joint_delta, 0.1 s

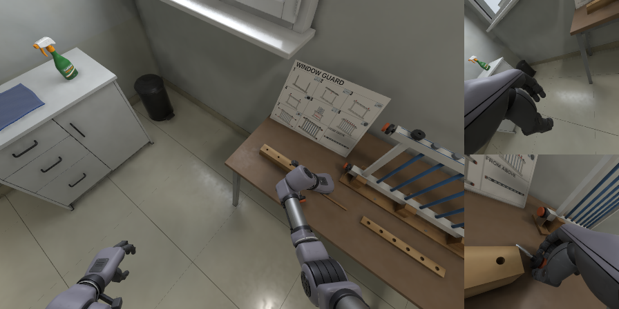R joints 19 1 55 -47 -77 99, 506 -410 22, 1 -17 -99, 5 -98 17, 25, tips 15 25 124, 22 67 125, 5 64 124, -12 41 58, -27 38 54. L joints -38 26 135 12 -56 15, 292 318 120, 0 -2 -100, -100 10 -1, 44, tips 15 -17 124, 23 -76 125, 5 -76 125, -11 -40 66, -27 -38 59. Torso joints 477. Base. Head -6 60. Camera 226 -7 854, 50 -6 -87, -11 -99 0

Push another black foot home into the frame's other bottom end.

R487502554508473469485t504527491i499486496m500488495r500500498l500501499 L500499500500500499500t500500500i500500500r500500500l500500500 B500500500
